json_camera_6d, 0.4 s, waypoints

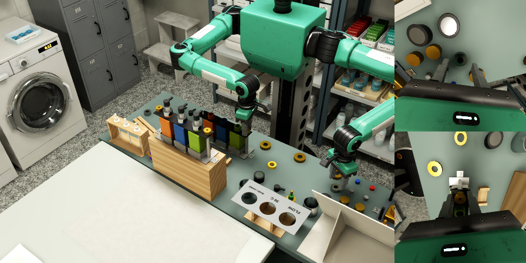R 197 -6 1571, 7 77 64, -47 59 -66, 31. L 514 181 1450, 7 76 65, -35 -59 73, 52. Base. Camera 1162, -7 -76 -65
{"right": {"position": [0.197, -0.006, 1.571], "rotation": [0.880, 0.253, -0.402, -0.470, 0.592, -0.655], "gripper": 0.031}, "left": {"position": [0.514, 0.181, 1.450], "rotation": [-0.935, 0.273, -0.227, -0.348, -0.589, 0.729], "gripper": 0.052}, "base": [0.000, 0.000, 0.000]}

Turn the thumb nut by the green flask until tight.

{"right": {"position": [0.196, -0.007, 1.571], "rotation": [0.930, -0.289, 0.226, 0.358, 0.577, -0.734], "gripper": 0.031}, "left": {"position": [0.514, 0.181, 1.450], "rotation": [-0.935, 0.273, -0.226, -0.348, -0.589, 0.729], "gripper": 0.052}, "base": [0.000, 0.000, 0.000]}
